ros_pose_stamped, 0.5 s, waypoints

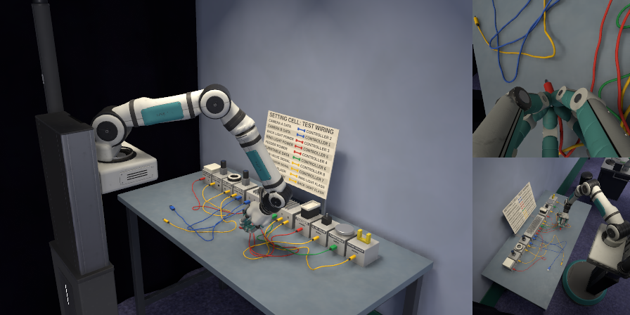R 498 -178 901, -6 67 -74, 6 -74 -67, 5, tips 0 -9 145, 10 -3 146, 7 8 145, -7 8 146, -10 -4 146. Base. Camera -487 -1369 1748, 58 74 -34, 79 -62 0
pose: {position: {x: 0.4980, y: -0.1775, z: 0.9008}, orientation: {x: -0.931, y: -0.039, z: 0.017, w: 0.361}}
gripper: {position: 0.0048}
thumb: {thumb_x: 0.0000, thumb_y: -0.0095, thumb_z: 0.1454}
index: {index_x: 0.0100, index_y: -0.0034, index_z: 0.1462}
middle: {middle_x: 0.0074, middle_y: 0.0082, middle_z: 0.1454}
ring: {ring_x: -0.0074, ring_y: 0.0078, ring_z: 0.1457}
little: {little_x: -0.0102, little_y: -0.0036, little_z: 0.1462}
base: {forward: 0.0000, left: 0.0000, turn_left: 0.000}

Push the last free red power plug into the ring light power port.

pose: {position: {x: 0.5292, y: -0.1599, z: 0.9010}, orientation: {x: -0.933, y: 0.011, z: -0.003, w: 0.361}}
gripper: {position: 0.0000}
thumb: {thumb_x: 0.0000, thumb_y: -0.0061, thumb_z: 0.1439}
index: {index_x: 0.0028, index_y: -0.0013, index_z: 0.1421}
middle: {middle_x: 0.0033, middle_y: 0.0046, middle_z: 0.1423}
ring: {ring_x: -0.0028, ring_y: 0.0037, ring_z: 0.1426}
little: {little_x: -0.0036, little_y: -0.0005, little_z: 0.1421}
base: {forward: 0.0001, left: 0.0000, turn_left: 0.000}
